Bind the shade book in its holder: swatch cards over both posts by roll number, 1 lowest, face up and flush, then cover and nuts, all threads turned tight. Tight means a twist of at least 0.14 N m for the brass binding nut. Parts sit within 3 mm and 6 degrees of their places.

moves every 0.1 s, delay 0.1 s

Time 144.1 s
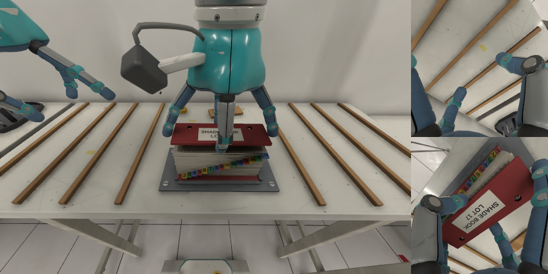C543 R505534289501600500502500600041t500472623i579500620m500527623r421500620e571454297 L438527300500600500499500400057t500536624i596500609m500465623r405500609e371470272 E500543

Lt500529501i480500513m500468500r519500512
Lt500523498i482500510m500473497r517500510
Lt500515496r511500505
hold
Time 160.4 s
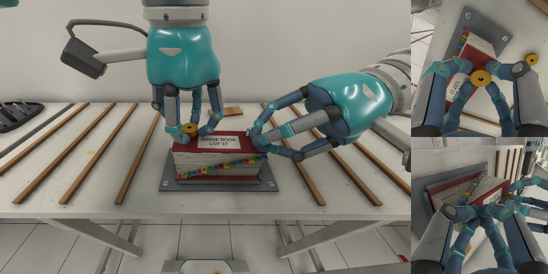C543 R520536287418557502461442571002t500492621i507500621m500508622r494500621e627471272 L493534292500600500404500528024t500519623i519500623m500481623r480500623e422492294 E500543

Ri497500499m500495498r502500499 L500500499500524500500t500492495i490500494m500511493r512500493
Rt500502499i495500497m500494496r503500498 L499500499500544500500t500490495i487500493m500514493r516500492
L499499499500553500500t500493496i491500496m500510495r512500494
Ri496500498m500495497 L500499499500555500500t500495498i494500498m500507497r509500496
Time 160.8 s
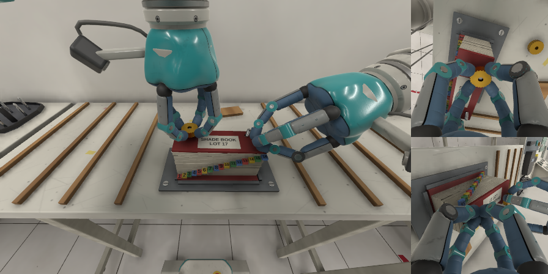C543 R520536287418557502461442571002t500492621i507500621m500508622r494500621e627471272 L493534291500600500420500559021t500518622i516500621m500483621r481500622e421490295 E500543

Rt500503499i494500497m500493497r504500498 L500499499500556500500m500508497r510500496
Rt500505498i492500496m500490495r507500497 L499499499500556500500m500507497r509500496
Ri491500495r507500496 L499499499500556500500t500493497i492500497m500509497r510500496
Rt500504498i493500496m500492495r505500497 L500499499500556500500t500494497i494500497m500507497r509500496
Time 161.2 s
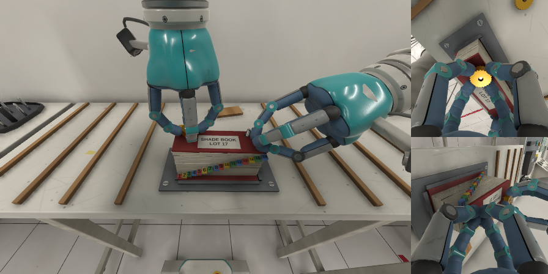C543 R520536286418557502461442571002t500493621i507500621m500508622r495500621e627471272 L493534291500600500489500599022t500519622i517500621m500484622r481500622e421485296 E500543

R499502499t500502499i496500498m500495497r503500498 L500499499500556499500t500493497i493500497m500508497
Rt500501500i498500499m500497498r501500500 L500499499500556499500t500492496i491500496m500509495r511500495
Rt500499500i499500500m500498499r500500501 L500499499501556500500t500491496i489500495m500511494r513500494
Ri499500500r499500501 L500499499500556500500m500512494
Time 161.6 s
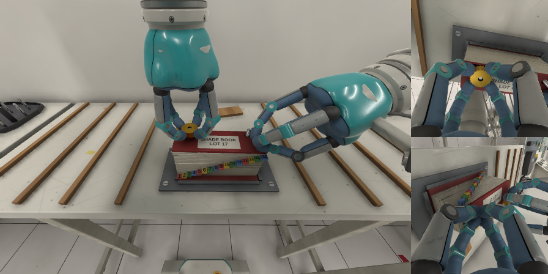C543 R520536287418557502461442571002t500493621i507500621m500508622r494500621e627471272 L493534292500600500567500574022t500519622i517500621m500484622r482500622e420481297 E500543

Rt500498501i499500500m500499500r498500501 L500499499500556500500
Ri501500500 L500499499500556500500i488501494
Ri500500499 L500499499500556500500i488501494r513501494
Ri500500499m500499499 L500499499500556500500
